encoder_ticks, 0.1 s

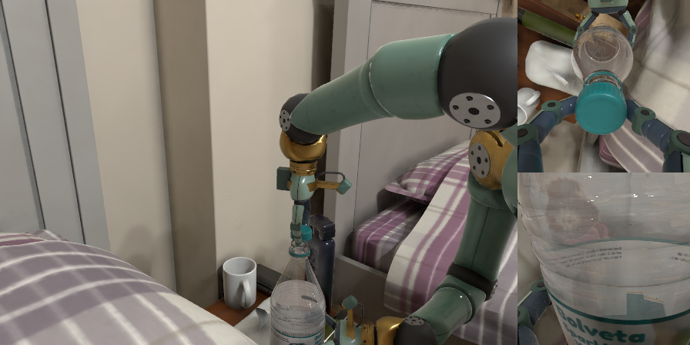R joints 7 16 -40 116 108 60 -13, 419 -102 160, 96 -26 -9, -26 -97 -1, 78, tips 0 -32 98, 0 57 91. L joints 142 -10 -123 77 -41 68 133, 419 -113 328, 0 0 -100, 37 93 0, 24, tips 0 16 95, 0 -19 96. Torso joints 130. Camera 504 416 605, -4 -95 -32, -100 4 0
2124,2233,1591,3368,3280,2731,1899,78,0,-32,98,0,57,91,3666,1934,646,2922,1586,2824,3565,24,0,16,95,0,-19,96,130

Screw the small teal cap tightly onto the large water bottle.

2124,2233,1591,3369,3283,2733,1886,63,0,6,84,0,-19,80,3666,1934,646,2922,1586,2824,3566,9,0,-11,80,0,20,69,130
